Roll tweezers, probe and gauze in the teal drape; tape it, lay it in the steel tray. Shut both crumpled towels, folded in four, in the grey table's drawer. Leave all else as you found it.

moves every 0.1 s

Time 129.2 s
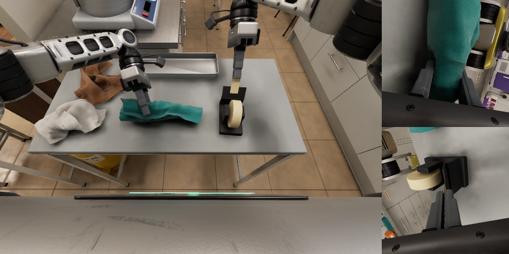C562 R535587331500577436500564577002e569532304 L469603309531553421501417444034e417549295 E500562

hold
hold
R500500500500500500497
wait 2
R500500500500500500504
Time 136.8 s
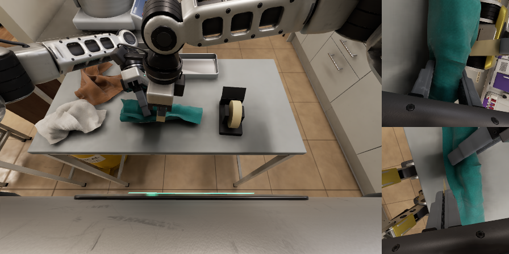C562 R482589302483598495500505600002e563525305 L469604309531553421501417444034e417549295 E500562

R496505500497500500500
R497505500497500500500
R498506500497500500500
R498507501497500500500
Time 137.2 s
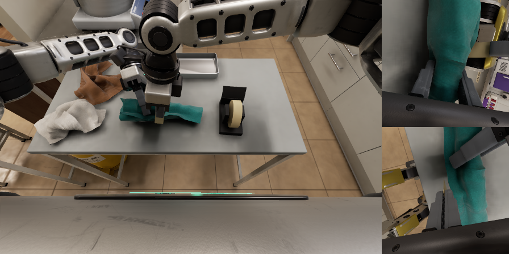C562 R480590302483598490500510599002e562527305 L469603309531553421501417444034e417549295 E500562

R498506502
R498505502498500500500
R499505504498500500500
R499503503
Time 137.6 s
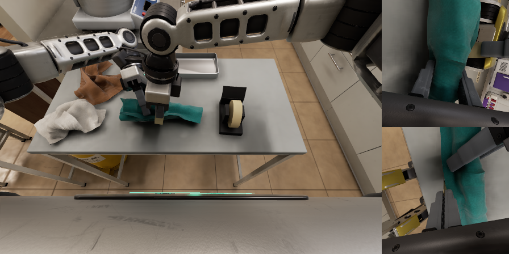C562 R480593303483598487500513599002e561529305 L469603309531553421501417444034e417549295 E500562

R499502502499500500500
R500501501
hold
hold
hold
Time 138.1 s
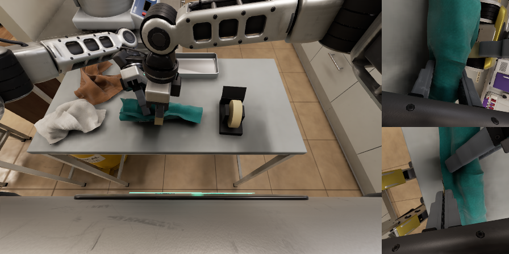C562 R480593303483598486500514599002e560530305 L469603309531553421501417444034e417549295 E500562

R500501500501500500500
hold
R500502499501500500500
R500504499502500500500
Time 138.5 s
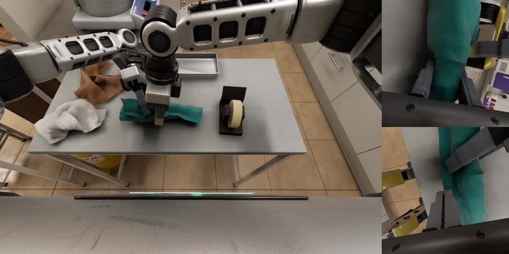C562 R480594303483598488500512599002e560530305 L470603309531553421501417444034e417549295 E500562

R500505499502500500500
R499504499502500501500
R499504500502500501500
R500505501502500500500
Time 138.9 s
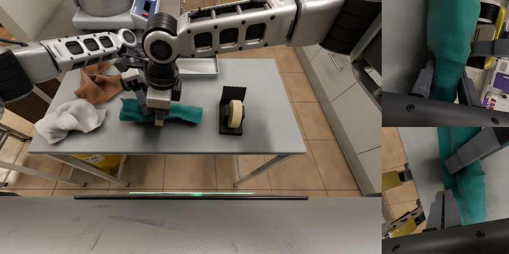C562 R479596303482598491500509600002e561530305 L470603309531553421501417444034e417549295 E500562

R500505501504500500500
R500504501505500500500
R500504502505500500500
R500504503504500500500
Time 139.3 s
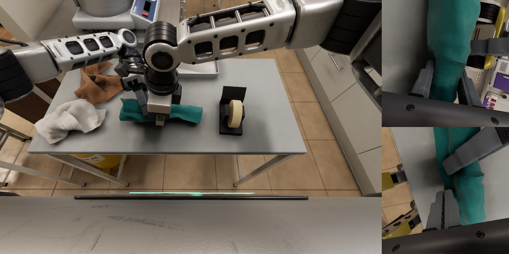C562 R479598304482598498500502600002e560530305 L469603309531553421501417444034e417549295 E500562

R500503502503500500500
R500502501502500500500
hold
R500500501501500500500
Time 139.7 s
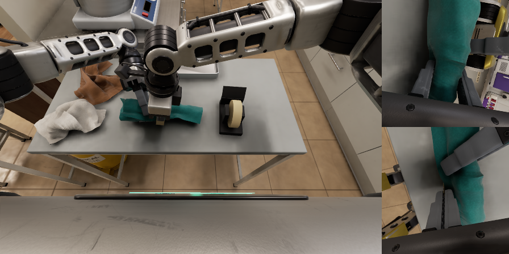C562 R479599304482598500500500600002e560530305 L469603309531553421501417444034e417549295 E500562

hold
R500500500
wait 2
R500500500501500500500
R500500500503500500500
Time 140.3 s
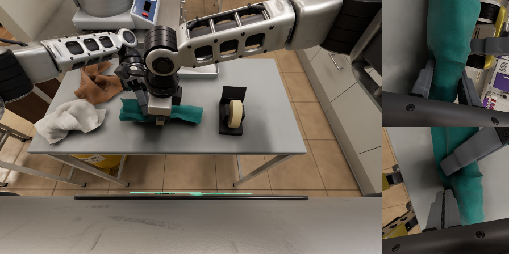C562 R479599304482598501500499600002e560530305 L469603309531553421501417444034e417549295 E500562

R500500500505500500500
R500500500506500500500
R500500500507500500500
R500501500508500500500
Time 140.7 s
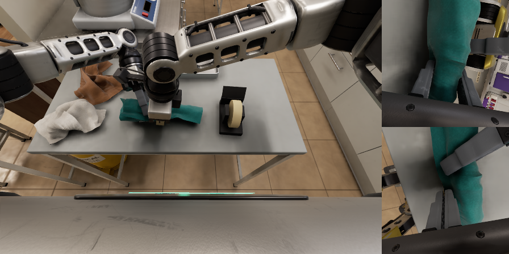C562 R479599304482598510500490599002e559529305 L469603309531553421501417444034e417549295 E500562

R500501500510500500500e493494500
R500500500510500499500
R501500500510500499500
R501501500511500500500
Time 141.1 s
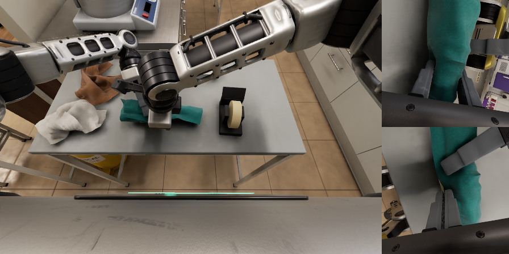C562 R480599309483595524500475597002e557526310 L470602314531553421501417444034e417548300 E500562

R500501500511500500500
R499500500510500500500
R500500500510500500500
R500501500510500500500
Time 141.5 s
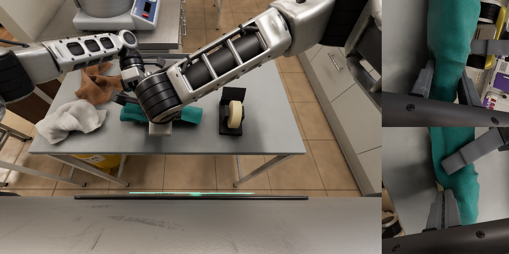C562 R480599309483591538500462592002e554526310 L470602314531553421501417444034e417548300 E500562

R500501501511500500500e487498499
R500501500511500500500
R501500500510500500500
R500500500510500500500
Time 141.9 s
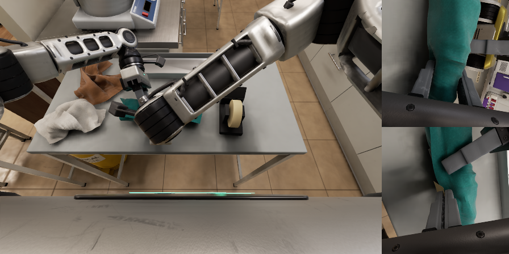C562 R480599304482583553500446584002e549526305 L470603309531553421501417444034e417549295 E500562

R500501500511500500500
R500501500511500500500
R500500500510500500500
R500500500510500500500
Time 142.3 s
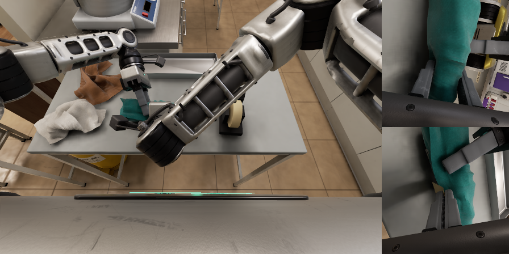C562 R480600305482573566500433574002e543528304 L469603309531553421501417444034e417549295 E500562

R500500500510500500500
R500500501510500499500
R500501501510500499500
R500501500509501500500e492513497
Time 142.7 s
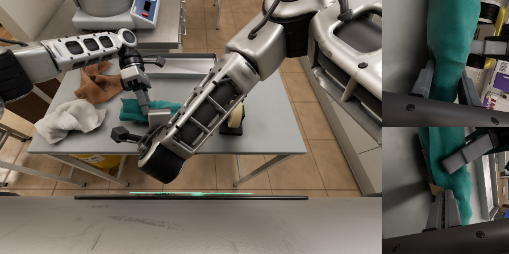C562 R480600305482563575499423564002e537530303 L469603309531553421501417444034e417549295 E500562

R500500500508501500500e497516498
R500500501507500500500
R500500500505499500500e499510498
R500500500503500500500e503512499
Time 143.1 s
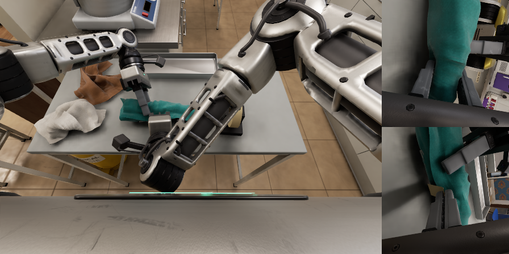C562 R479600305482554583499416554002e536536302 L469603309531553421501417444034e417549295 E500562

Re503510499
R500500500501500500500
hold
hold
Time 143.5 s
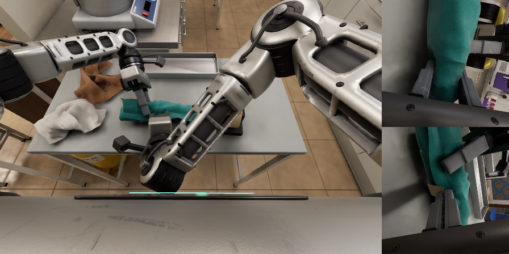C562 R480600305483552583500415553002e537538302 L470603309531553421501417444034e417549295 E500562

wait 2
R500501501
R500501502
R500501502
R499501502
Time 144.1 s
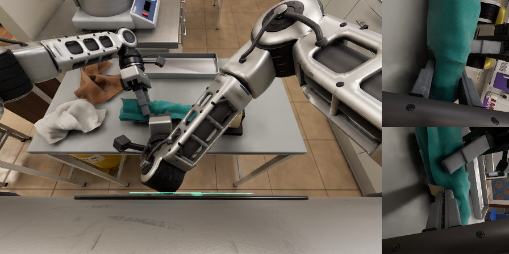C562 R480600305483552583500415553002e537538302 L469603309531553421501417444034e417549295 E500562

hold
R500501501
R500501501
R500501502
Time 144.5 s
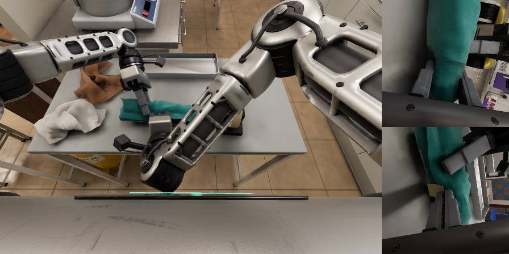C562 R479601306483552583500415553002e537538302 L469603309531553421501417444034e417549295 E500562

hold
R500501501
R500501502
hold
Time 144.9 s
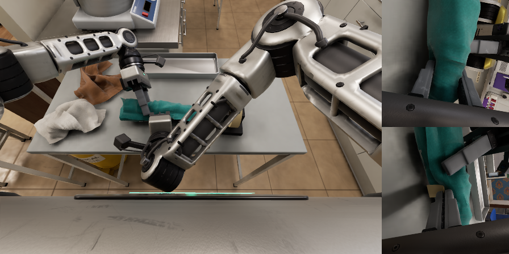C562 R479601307483552583500415553002e537538302 L469603309531553421501417444034e417549295 E500562

R500501501
R499501502
hold
R500499499 L500500500
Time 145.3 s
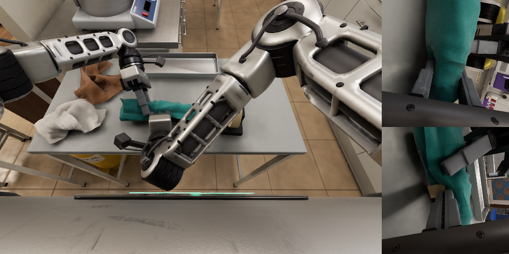C562 R479601307483552583500415553002e537538302 L469603309531554421501417444034e417549295 E500562

hold
R500500500
hold
hold
hold
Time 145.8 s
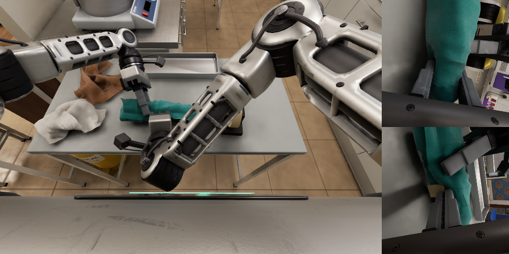C562 R479601307483552583500415553002e537538302 L469603309531553421501417444034e417549295 E500562

R500500499
R500499498499500500500
R500498497498500500500
R501498497497500500500
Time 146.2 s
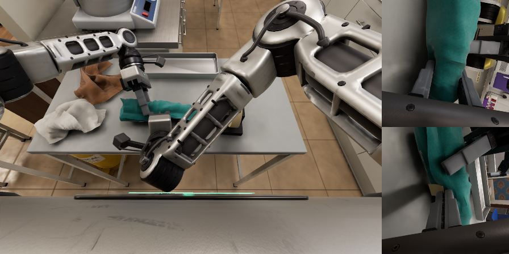C562 R479601306483554582500416555002e538538302 L469603309531553421501417444034e417549295 E500562

R501498497496500500500
R501497497495500500500
R500497497494500500500
R500498498492500500500
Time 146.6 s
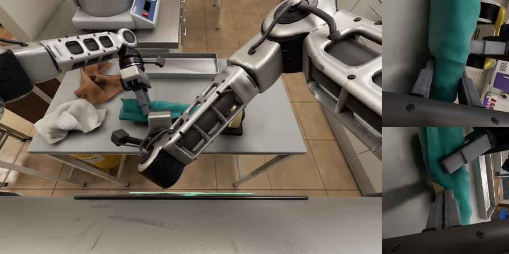C562 R480600305483561577500422562002e540537303 L469603309531553421501417444034e417549295 E500562

R500499499491500500500
R500499498491500500500
R500499498491500500500
R500498498491500500500
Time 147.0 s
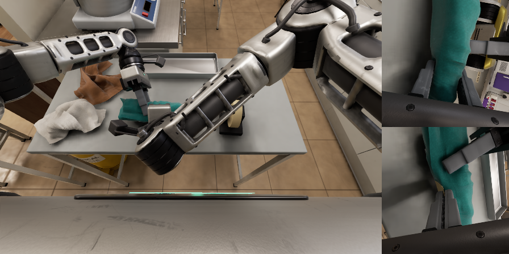C562 R480599304483572568500431573002e545535304 L469603309531553421501417444034e417549295 E500562

R500498499491500500500
R500499499492500501500
R500499499492500501500
R500499498493500500500e505495501
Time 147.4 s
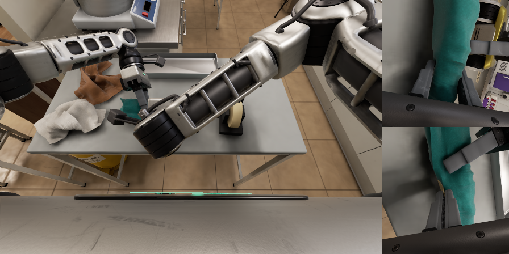C562 R480599303482579559500440580002e550535305 L469603309531553421501417444034e417549295 E500562

R500499499495500500500
R499499499497500500500
R500500500
hold
hold
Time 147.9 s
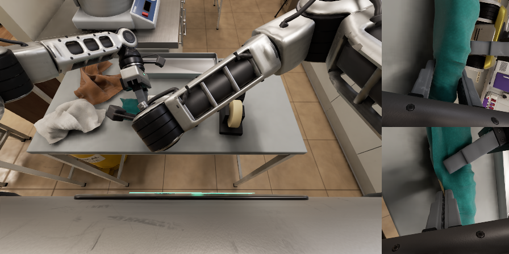C562 R479598303483581555500444583002e550533305 L469603309531553421501417444034e417549295 E500562

R501500499499500500500
R501500499497500500500
R500500500495499500500
R500499500494499500500
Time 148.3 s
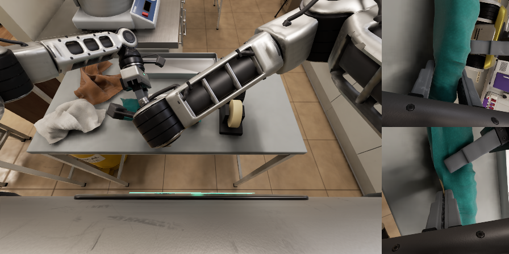C562 R480598303482584552500447585002e552533305 L469603309531553421501417444034e417549295 E500562

R500498500492500500500
R500498500491500500500
R500498500491500500500
R500498500490500500500
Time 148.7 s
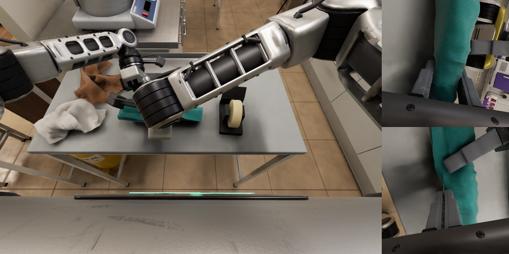C562 R480598303482590541499459591002e555533305 L469603309531553421501417444034e417549295 E500562

R500498500490500500500
R500498500491500500500
R500498500491500500500
R500497501490500500500
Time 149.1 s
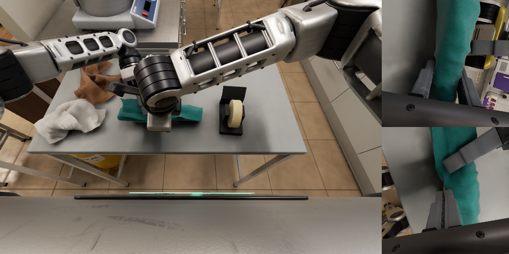C562 R480597303483595527499472596002e558533305 L469603309531553421501417444034e417549295 E500562

R500497501490500500500
R500497500491500500500
R500498500492500500500
R500497501493500501500
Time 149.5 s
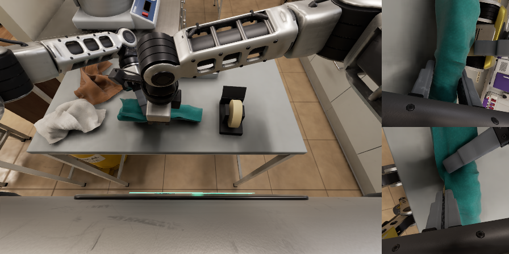C562 R480595303483598513499486599002e560534305 L469603309531553421501417444034e417549295 E500562

R500498501495500500500
R500499500497500500500
hold
hold
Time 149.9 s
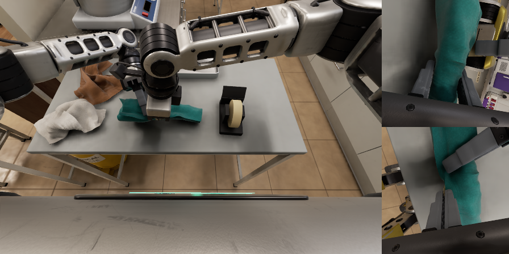C562 R480595304482598508499491600002e561534305 L469603309531553421501417444034e417549295 E500562

R500500500
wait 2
R500500500501500500500
R500500500503500500500
R500499500506500500500
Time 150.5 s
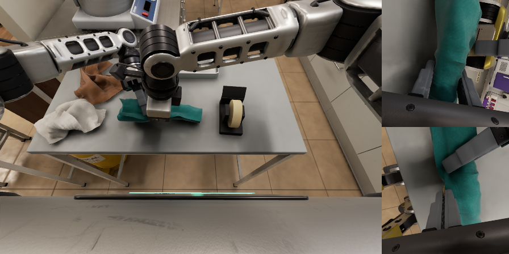C562 R480595304482598510499490600002e561534305 L469603309531553421501417444034e417549295 E500562

R500499500508500500500
R500500501509500500500
R500500501509501500500e495492501
R500500500510500500500
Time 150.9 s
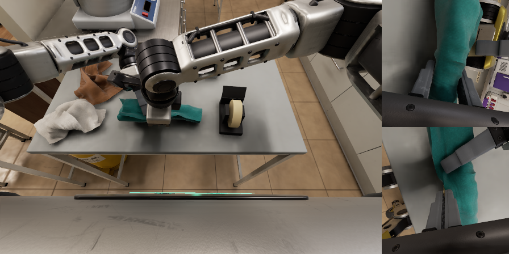C562 R480595304482596523500476597002e559532305 L469603309531553421501417444034e417549295 E500562

R500500500511500499500
R500500501511500500500
R500500501510500500500
R500500501510500500500
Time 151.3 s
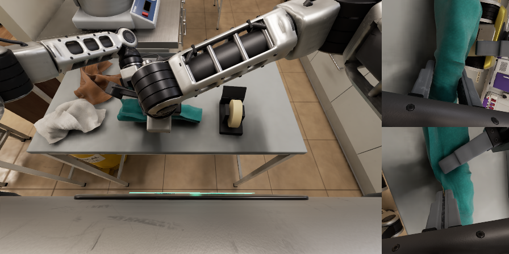C562 R480595304482591539500461592002e556530305 L470603309531553421501417444034e417549295 E500562

R500500501511500500500
R500500500511500500500
R500500500510500500500
R500500501510500500500
